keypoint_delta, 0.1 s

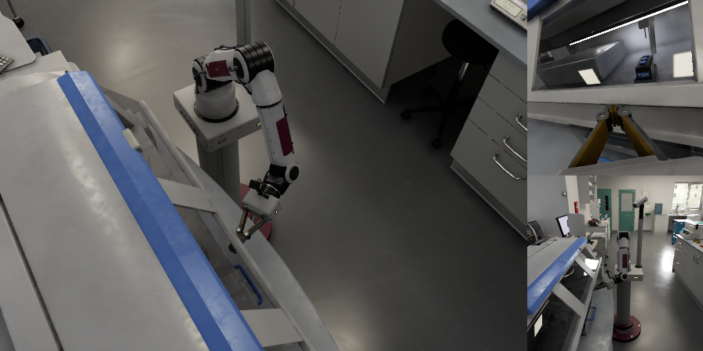R -68 1328 720, -52 19 -83, -84 9 54, 0. Camera 2315, 1 81 59, 100 -1 0

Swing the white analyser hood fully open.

R516450511503490495495490500
